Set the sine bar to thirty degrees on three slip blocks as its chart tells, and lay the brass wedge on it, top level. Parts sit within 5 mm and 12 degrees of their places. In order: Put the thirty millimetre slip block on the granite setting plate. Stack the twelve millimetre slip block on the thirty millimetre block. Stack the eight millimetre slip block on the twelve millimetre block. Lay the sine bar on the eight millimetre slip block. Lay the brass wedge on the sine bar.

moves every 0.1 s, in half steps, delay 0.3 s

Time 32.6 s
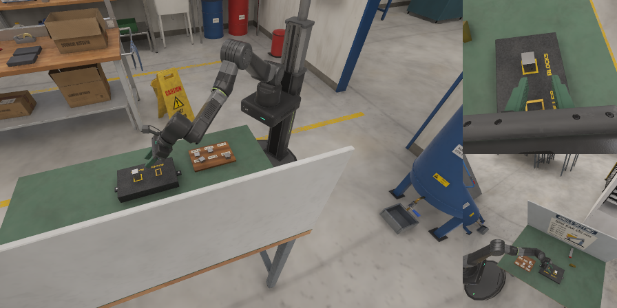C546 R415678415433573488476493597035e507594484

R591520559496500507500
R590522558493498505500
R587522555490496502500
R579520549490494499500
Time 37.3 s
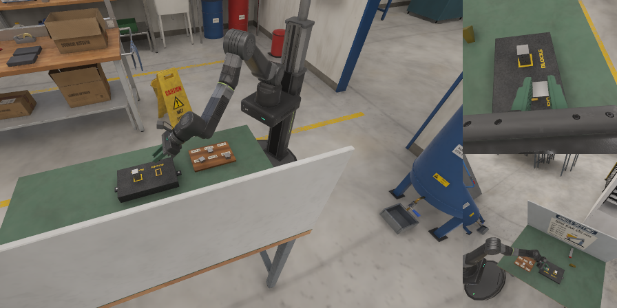C546 R417677416426565483474496596023e509589488

R461496475496494502500
R478498486497496500500
R491500495
hold
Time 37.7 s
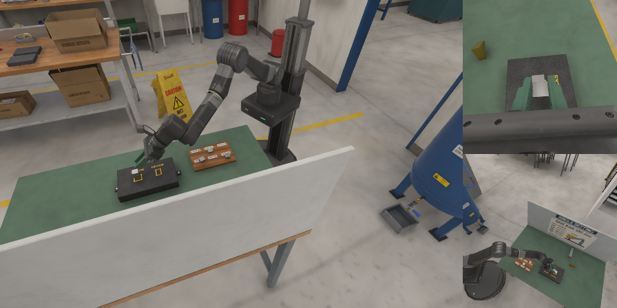C546 R403675407428565476468499595023e502600484

R502498501
hold
R499500502501500498500
R492504501502500494500
R488512498503500490500
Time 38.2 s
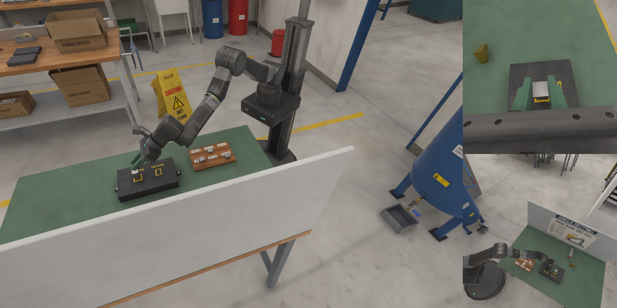C546 R401675405428565475467500594023e501603483

R490518497503500487500
R496518499
R499512502
R500508503500500500500
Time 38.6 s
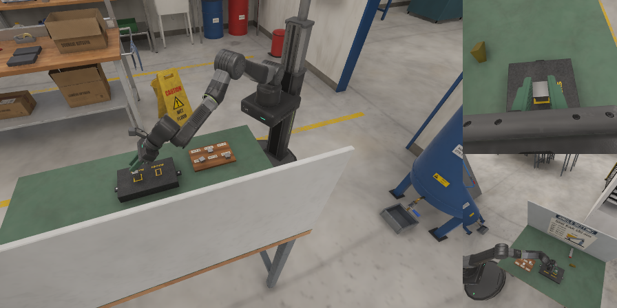C546 R399677405432569476467500594023e500606481

hold
R502498501
hold
hold
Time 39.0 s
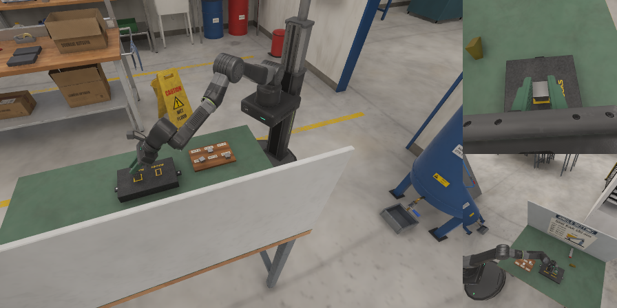C546 R399680404434571477467500594023e498609480

hold
R502498501500500500516
hold
hold
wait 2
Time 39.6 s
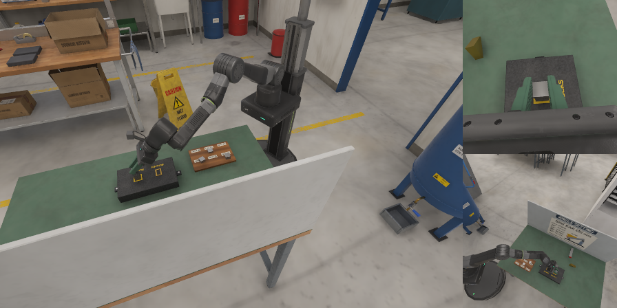C546 R399680404434571477467500594023e498609480

R500498503
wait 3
R505482512
R509464526
R509450547
R505448562
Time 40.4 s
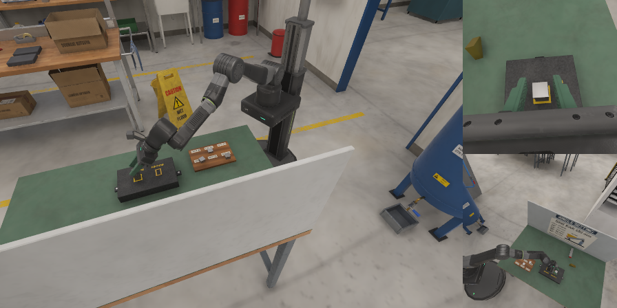C546 R399680404434571477467500594039e498609480

R501452564
R500460558
R502470544
R501480533
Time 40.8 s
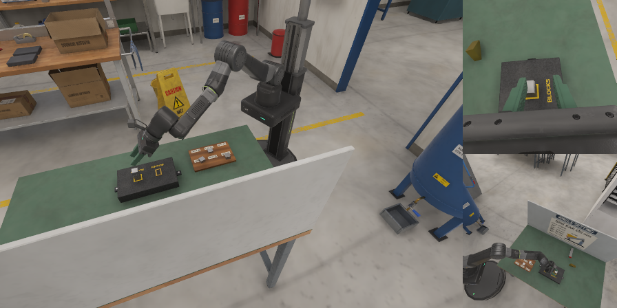C546 R400671413433571476467500594039e500597487

R501492517
hold
hold
R502498501
